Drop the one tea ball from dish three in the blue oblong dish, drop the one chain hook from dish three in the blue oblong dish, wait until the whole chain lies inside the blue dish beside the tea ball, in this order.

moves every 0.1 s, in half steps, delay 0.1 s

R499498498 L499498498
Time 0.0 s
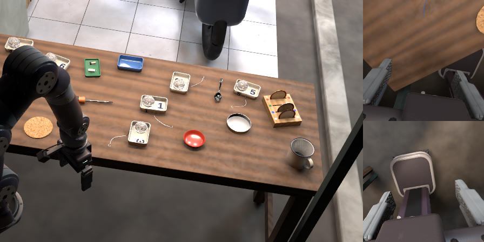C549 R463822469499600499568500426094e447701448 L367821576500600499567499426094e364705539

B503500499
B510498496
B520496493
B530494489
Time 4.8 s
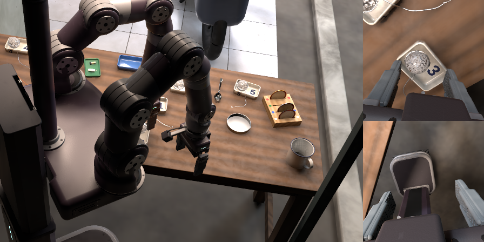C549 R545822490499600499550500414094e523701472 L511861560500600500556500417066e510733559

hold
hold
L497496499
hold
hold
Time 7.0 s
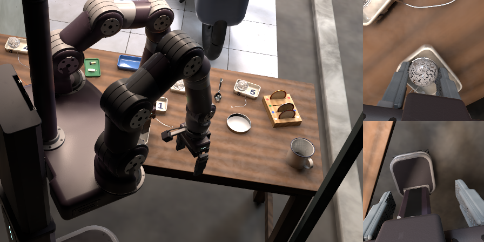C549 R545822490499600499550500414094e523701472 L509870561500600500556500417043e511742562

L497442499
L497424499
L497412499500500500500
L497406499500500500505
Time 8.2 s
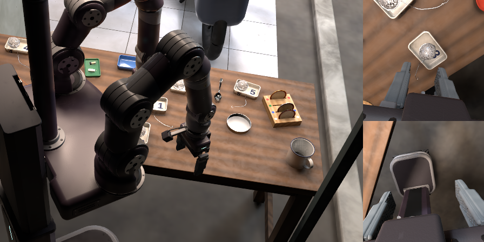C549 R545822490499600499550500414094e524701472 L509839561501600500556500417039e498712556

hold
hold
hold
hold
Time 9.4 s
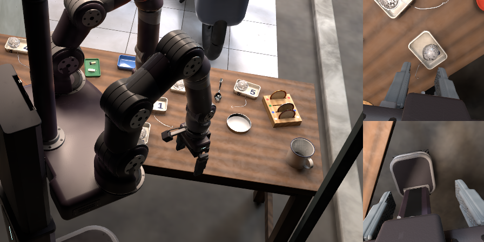C549 R545822490499600499550500414094e524701472 L508839561501600500556500417039e498712556

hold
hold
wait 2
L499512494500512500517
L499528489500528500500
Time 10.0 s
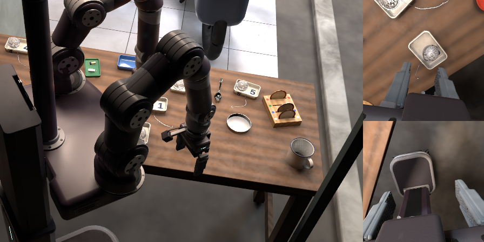C549 R545822490499600499550500414094e524701472 L509839561501600500556500417039e499713556

L500544487500542500500
L499554483500552500500e537552503
L501558482500558500500e540556501
L501556482502558499500
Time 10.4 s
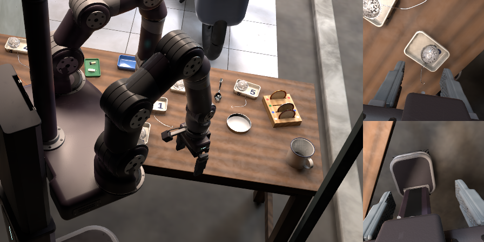C549 R545822490499600499550500414094e524701472 L509848558500600500530500405056e504721556

L500544485502548499500
L498534490500538500500
L497534493500522500500
L499538494
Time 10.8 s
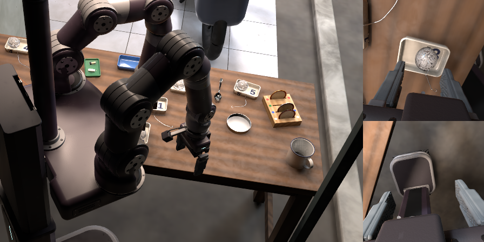C549 R545822490499600499550500414094e523701472 L509860555499600500491500400056e510733556

L500540496
L499540498
L497534499
L497528499
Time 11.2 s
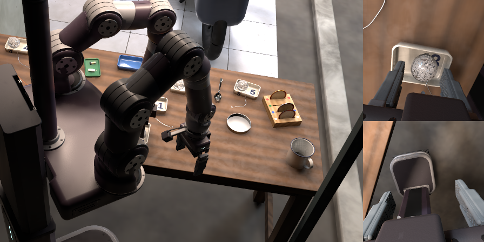C549 R545822490499600499550500414094e524701472 L509869555499600500490500400056e513742556

L500516500
hold
hold
L497498499
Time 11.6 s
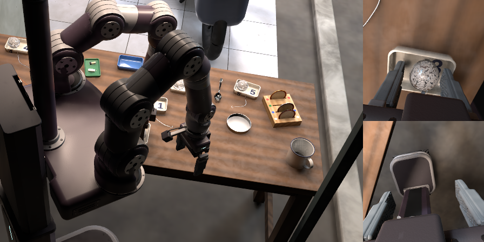C549 R545822490499600499550500414094e524701472 L509872555500600500490500400056e514744556

L497498499500500500480
hold
hold
hold
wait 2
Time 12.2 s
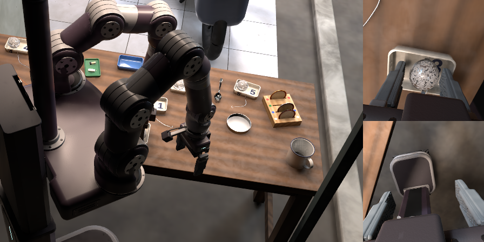C549 R545822490499600499550500414094e524701472 L509872555500600500490500400043e514744556

L499496498
L499476498
L498450501
L497428499499500498500
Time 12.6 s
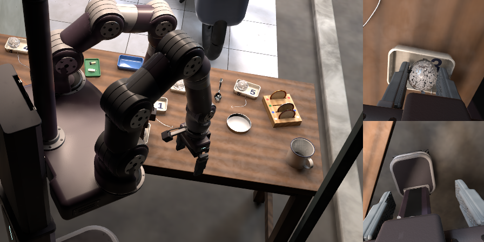C549 R545822490499600499550500414094e524701472 L509868555500600500490500400043e512739556

L497416499
L497408499
L496404500
L496400500501500502500
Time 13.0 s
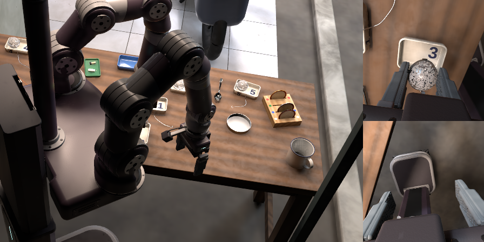C549 R545822490499600499550500414094e524701472 L509850555501600500491500400043e504720553

Re501500502 L496406500e432418472
L497424499
L498446496
L499470498
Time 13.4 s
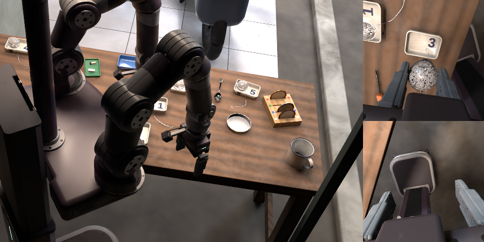C549 R545822490499600499550500414094e524701472 L509832555501600500491501400043e492705548

hold
hold
hold
hold
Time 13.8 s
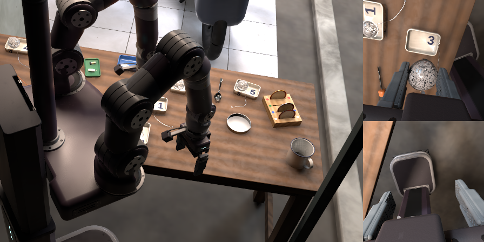C549 R545822490499600499550500414094e524701472 L509830555500600500491500400043e492705548

hold
hold
hold
hold
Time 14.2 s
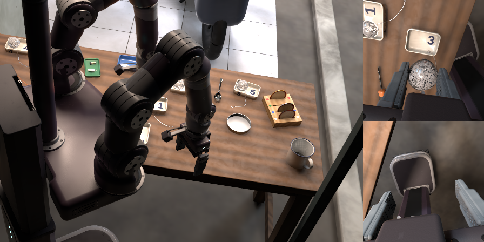C549 R545822490499600499550500414094e524701472 L509830555500600500491500400043e492705548

hold
hold
hold
hold
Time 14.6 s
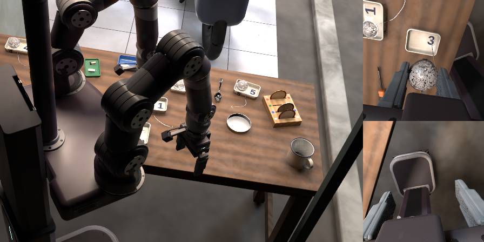C549 R545822490499600499550500414094e524701472 L509830555500600500491500400043e492705548

hold
hold
hold
hold
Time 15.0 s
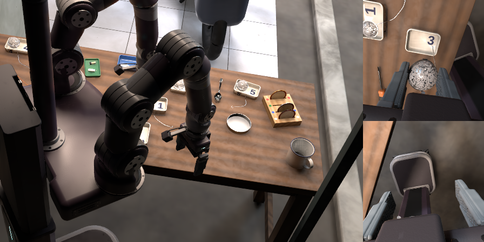C549 R545822490499600499550500414094e524701472 L509830555500600500491500400043e492705548

hold
hold
hold
hold
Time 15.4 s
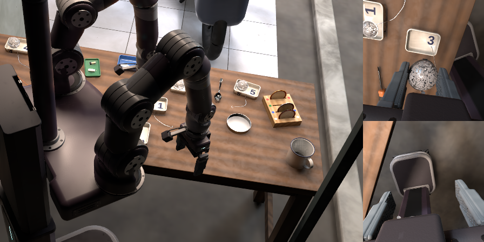C549 R545822490499600499550500414094e524701472 L509830555500600500491500400043e492705548

hold
hold
hold
hold
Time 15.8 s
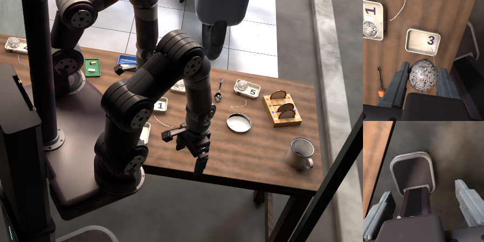C549 R545822490499600499550500414094e524701472 L509830555500600500491500400043e492705548

hold
hold
hold
hold
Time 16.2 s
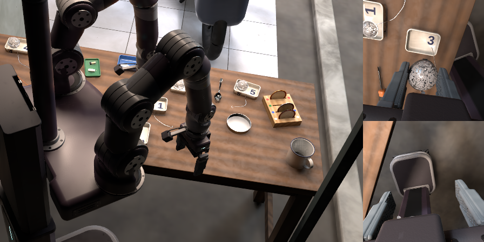C549 R545822490499600499550500414094e524701472 L509830555500600500491500400043e492705548

hold
hold
hold
hold
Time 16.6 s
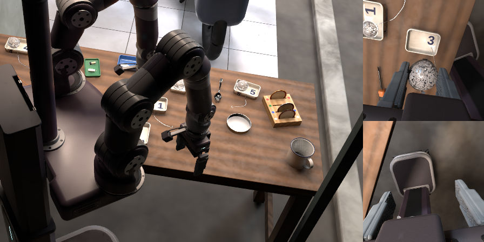C549 R545822490499600499550500414094e524701472 L509830555500600500491500400043e492705548

hold
hold
hold
hold
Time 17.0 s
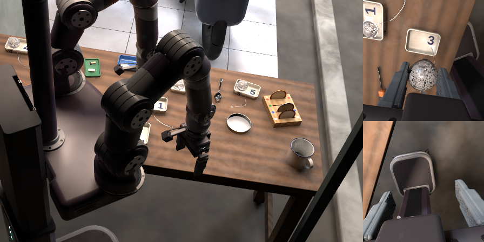C549 R545822490499600499550500414094e524701472 L509830555500600500491500400043e492705548

L488502521500504500500
L480504547500508500500
L470506573500510500500
L463508592501512502500
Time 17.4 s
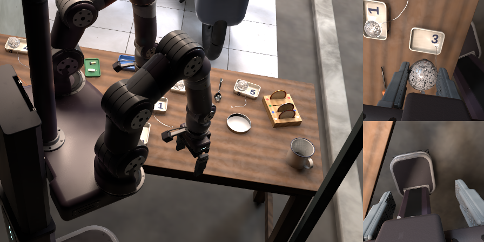C549 R545822490499600500550500414094e524701472 L506830561501600499486499401043e489705555

L457510602503514501500
L458510603503516501500
L457512602503518501500
L459516596503518503500
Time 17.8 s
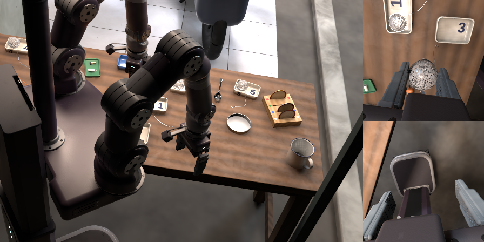C549 R545822490499600500550500414094e524701472 L498833583501600498475498403043e482709570

L462524588503512503500
L467534581
L476546573
L486552568
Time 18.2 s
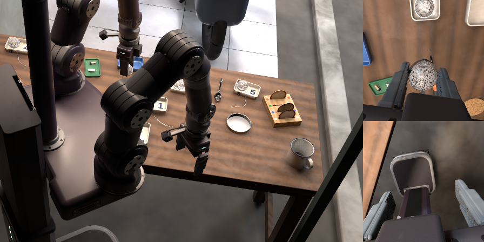C549 R545822490499600500550500414094e524701472 L491840601500600498469498405043e478718583

L497550570
L507542572
L517536574
L521534574
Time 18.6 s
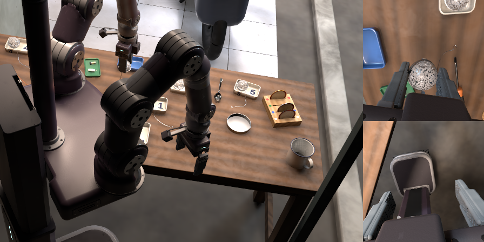C549 R545822490499600499550500414094e524701472 L492850617500600498468498405043e479730592

L522532576
L522532576
L524532575
L522530571
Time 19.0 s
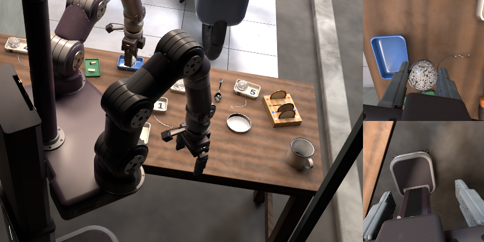C549 R545822490499600499550500414094e524701472 L496857631499600498468498405043e480741598

L519524560
L514518544
L508508523
hold
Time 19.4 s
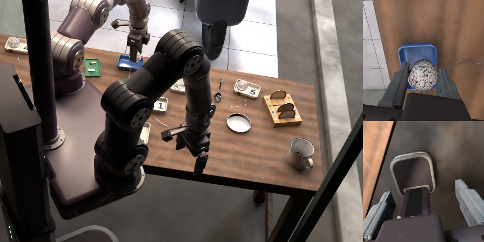C549 R545822490499600499550500414094e524701472 L500863645500600499468499405043e480755602

hold
L499498498
hold
hold
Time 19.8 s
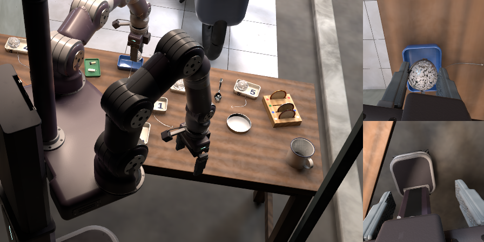C549 R545822490499600499550500414094e524701472 L500864645500600499468499405043e480755602

hold
hold
hold
hold
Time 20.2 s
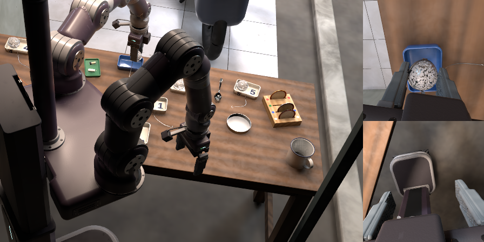C549 R545822490499600499550500414094e524701472 L500864645500600499469499405043e480755602

hold
hold
hold
hold
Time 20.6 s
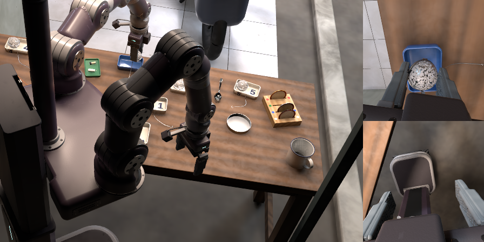C549 R545822490499600499550500414094e524701472 L500864645500600499469499405043e480755602

L501512497
L501528497502500499500
L501534497
L504530498
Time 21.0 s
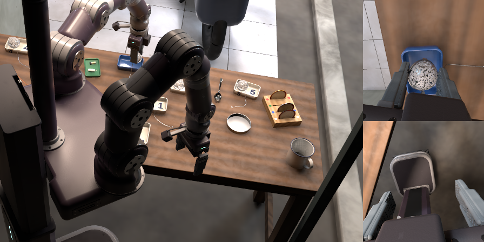C549 R545822490499600499550500414094e524701472 L501867645500600499469499405043e480758602

L501516497
hold
L498498496
hold
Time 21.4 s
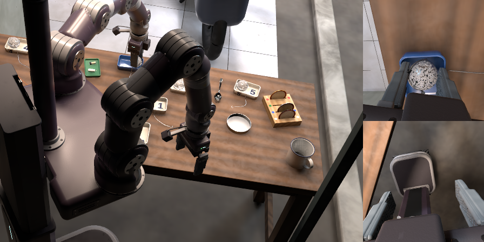C549 R545822490499600499550500414094e524701472 L501871645500600500469500405043e481762602

hold
hold
hold
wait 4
L499496498500498500514
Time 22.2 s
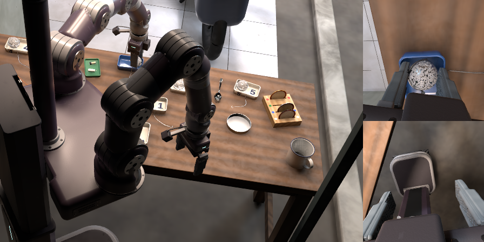C549 R545822490499600499550500414094e524701472 L501871645500600500469500405043e481763602

hold
hold
hold
L501488497
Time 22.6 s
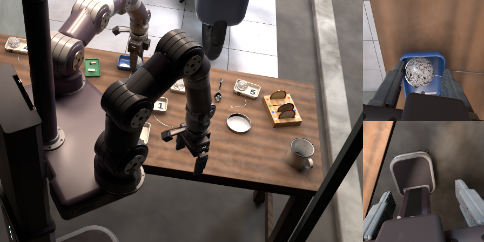C549 R545822490499600499550500414094e524701472 L501871645500600500469500405057e481763602

L501468497
L498456492502498499500
L495460485500490500500
L494472477500476500500
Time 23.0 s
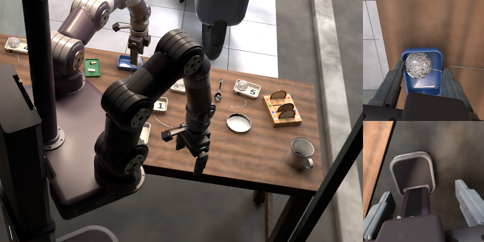C549 R545822490499600499550500414094e524701472 L501864644500600500472501404057e480754601

L492488473500458500500
L490498469498446501500
L490502465498442501500
L489504461499442498500
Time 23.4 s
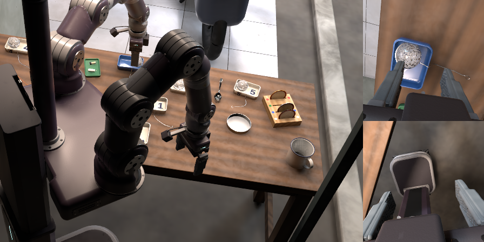C549 R545822490499600499550500414094e524701472 L499863638500600500509500400057e481750600

L488504459499442498500
L489504463500442500500
L491502467500440500500
L491502471499440498500
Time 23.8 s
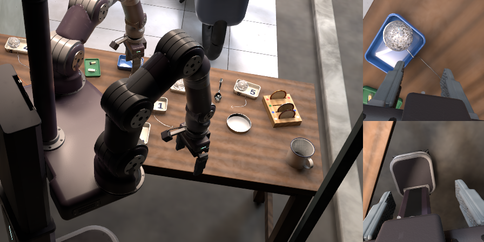C549 R545822490499600499550500414094e524701472 L497865630500600501551501414057e481747598

L492504473499440498500
L492506473500444500500
L492510468500452500500
L489516461499460498500
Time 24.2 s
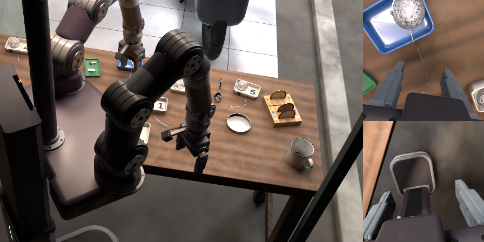C549 R545822490499600499550500414094e524701472 L495866625500600501579501439057e481746597

L486526451499466498500
L487532453500472500500
L488532459500478500500
L491522471500484500500
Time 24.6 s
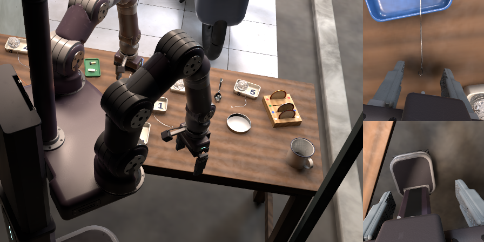C549 R545822490499600499550500414094e524701472 L492873615500600501593500462057e482749596

L495510485
hold
hold
hold
L499500498500498500467
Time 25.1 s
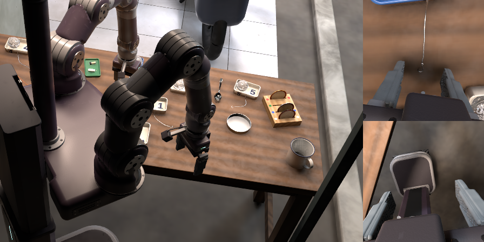C549 R545822490499600499550500414094e524701472 L492875614500600501594500465057e482750596

L498502501499492498500
L496504502499488498500
L496506502500486500500
L496506502500486500500
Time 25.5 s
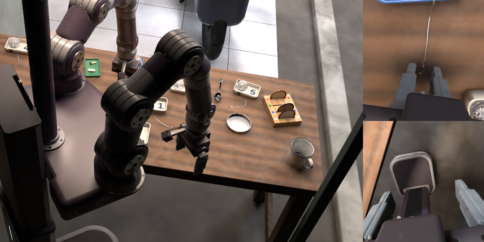C549 R545822490499600499550500414094e524701472 L491876614500600500596500471024e482751596

L497506499500490500500
L499506498500494500500
L499506498500496500500
L499506498
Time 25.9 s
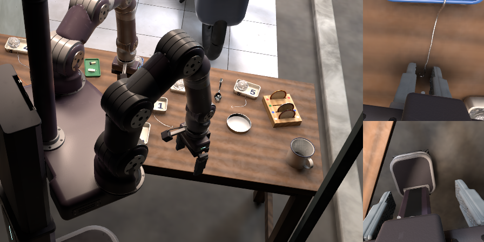C549 R545822490499600499550500414094e524701472 L491878614500600500598500478024e482753597

L499508498
L499498498
hold
hold
